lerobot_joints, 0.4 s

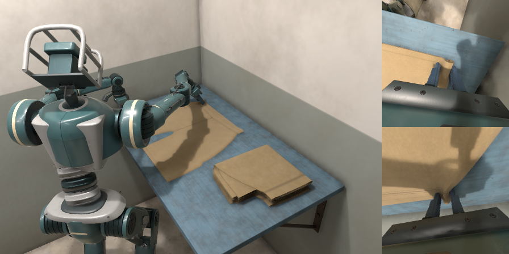R joints 82 23 -92 33 -120 73 -109, 688 -392 17, 25 -45 -86, 81 58 -7, 24. L joints 80 10 -85 64 83 -89 -1, 537 24 14, -4 -4 -100, 82 57 -5, 25. Torso joints 304. Base. Camera -909 -541 917, 82 11 -56, 10 -99 -5
{"right_j1.pos": 82.4, "right_j2.pos": 23.0, "right_j3.pos": -92.0, "right_j4.pos": 33.2, "right_j5.pos": -120.4, "right_j6.pos": 73.0, "right_j7.pos": -109.4, "right_grip.pos": 22, "left_j1.pos": 80.3, "left_j2.pos": 9.9, "left_j3.pos": -84.6, "left_j4.pos": 64.4, "left_j5.pos": 82.8, "left_j6.pos": -88.9, "left_j7.pos": -0.9, "left_grip.pos": 23, "t1.pos": 304.2, "forward.pos": 0.0, "left.pos": 0.0, "turn_left.pos": 0.0}

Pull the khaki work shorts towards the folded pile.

{"right_j1.pos": 82.6, "right_j2.pos": 25.4, "right_j3.pos": -92.3, "right_j4.pos": 37.2, "right_j5.pos": -120.7, "right_j6.pos": 73.8, "right_j7.pos": -107.9, "right_grip.pos": 11, "left_j1.pos": 81.1, "left_j2.pos": 10.1, "left_j3.pos": -85.9, "left_j4.pos": 65.9, "left_j5.pos": 84.1, "left_j6.pos": -88.3, "left_j7.pos": 1.0, "left_grip.pos": 11, "t1.pos": 301.3, "forward.pos": 0.0, "left.pos": -0.1, "turn_left.pos": 0.0}
